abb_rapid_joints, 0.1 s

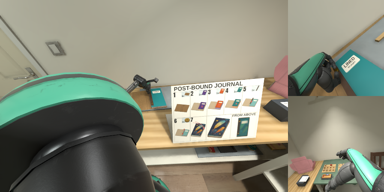R joints 84 118 -32 118 101 -59 72, 379 -427 569, 67 43 -60, 67 -70 24, 96, tips 15 -12 123, 21 106 124, 4 106 125, -13 107 122, -28 104 102. L joints -7 42 28 93 28 -61 35, 430 608 26, 14 -5 -99, -66 -75 -6, 3, tips 18 -34 106, 19 -59 107, 7 -44 65, -10 -41 58, -21 -41 53. Torso joints 270. Base. Head 58 38. Camera 87 73 532, 36 67 -65, 84 -53 -8
T_ROB_R: MoveAbsJ [83.8,117.9,-32.0,118.5,101.4,-59.2,72.3], vmax, fine, tool0;
T_ROB_R: g_MoveTo 96.0;
T_ROB_R: Set_thumb [14.9,-12.0,123.1];
T_ROB_R: Set_index [21.1,105.6,124.2];
T_ROB_R: Set_middle [3.9,106.3,125.3];
T_ROB_R: Set_ring [-12.5,106.7,121.6];
T_ROB_R: Set_little [-28.1,104.4,102.2];
T_ROB_L: MoveAbsJ [-6.5,41.6,28.1,93.2,27.5,-61.0,35.3], vmax, fine, tool0;
T_ROB_L: g_MoveTo 2.6;
T_ROB_L: Set_thumb [17.5,-33.7,106.0];
T_ROB_L: Set_index [18.6,-58.7,107.4];
T_ROB_L: Set_middle [6.6,-43.9,65.0];
T_ROB_L: Set_ring [-9.5,-41.3,57.7];
T_ROB_L: Set_little [-21.5,-41.0,52.6];
Set_torso [269.8];
Set_base [0.0,0.0,0.0];
Set_head [57.9,38.0];

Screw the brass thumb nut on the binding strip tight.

T_ROB_R: MoveAbsJ [83.7,117.8,-32.0,118.4,101.3,-59.2,72.3], vmax, fine, tool0;
T_ROB_L: MoveAbsJ [-10.1,49.1,29.3,84.4,58.5,-52.6,-0.2], vmax, fine, tool0;
T_ROB_L: g_MoveTo 0.0;
T_ROB_L: Set_thumb [17.9,-38.7,103.7];
T_ROB_L: Set_index [19.5,-53.3,104.5];
T_ROB_L: Set_middle [6.6,-43.9,64.0];
T_ROB_L: Set_ring [-10.0,-41.5,57.1];
T_ROB_L: Set_little [-21.3,-41.2,52.0];
Set_base [0.1,-0.1,0.0];
Set_head [57.8,37.9];
